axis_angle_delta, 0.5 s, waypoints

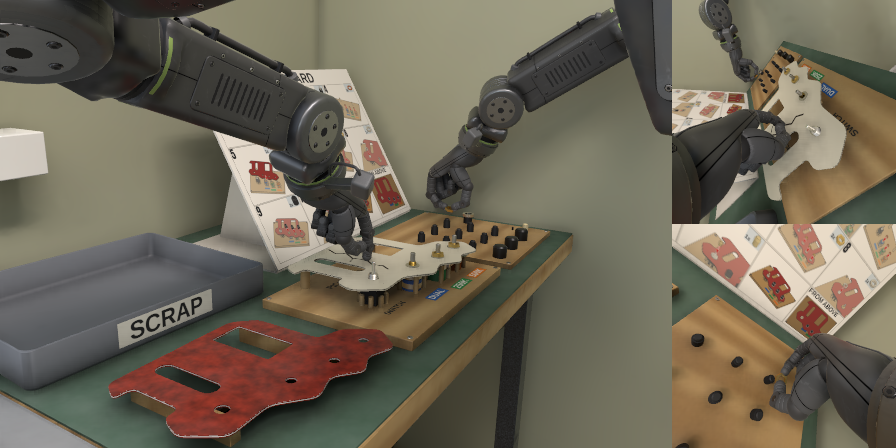R 622 -285 24, -11 -4 -99, 98 18 -11, 4, tips 15 26 91, 15 47 91, 6 38 52, -9 36 47, -18 35 43. L 474 60 39, 13 5 -99, -38 92 0, 0, tips 27 -66 80, 24 -92 102, 5 -33 54, -8 -32 50, -19 -32 46. Base. Camera -68 461 273, 78 -57 -26, -59 -81 1

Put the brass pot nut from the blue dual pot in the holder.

right position: -0.1 0.3 -0.8; rotation: 0.21 -0.91 -0.36 11.3; gripper: 0.0; thumb: 0.1 0.6 -0.3; index: 0.1 -0.4 -0.2; middle: 0.0 0.0 0.0; ring: 0.0 0.0 0.0; little: 0.0 0.0 0.0
left position: -0.2 0.2 -1.6; rotation: -0.34 0.43 -0.83 0.1; gripper: 0.0; thumb: 0.0 0.0 0.0; index: 0.0 0.1 0.0; middle: 0.0 0.0 0.0; ring: 0.0 0.0 0.0; little: 0.0 0.0 0.0
base: 0.0 0.0 0.0
